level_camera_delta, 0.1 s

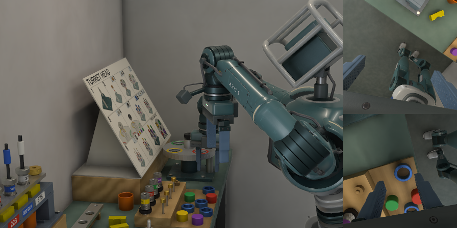R 114 594 1745, -1 100 0, 97 1 -25, 49. L 102 377 1234, 0 100 0, -16 0 99, 110. Base. Camera 1670, 0 23 97, 100 1 0

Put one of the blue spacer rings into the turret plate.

R503523489500478500500 L500500500
